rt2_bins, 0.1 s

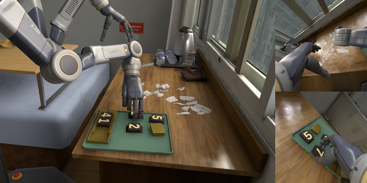R 511 -87 22, 0 0 -100, -3 -100 0, 37, tips 15 17 124, 24 70 125, 6 68 125, -10 40 64, -21 40 58. L 453 143 252, 0 0 -100, -100 0 0, 96, tips 15 12 123, 21 -106 124, 4 -106 125, -13 -107 122, -28 -104 102. Camera 378 -798 439, 17 89 -41, 99 -17 5

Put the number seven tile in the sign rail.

0 128 128 128 128 128 128 197 128 128 128 128 128 128 128 128 128 128 128 127 128 128 128 128 128 128 128 128 128 0 128 128 128 128 128 128 128 128 128 128 128 128 128 128 128
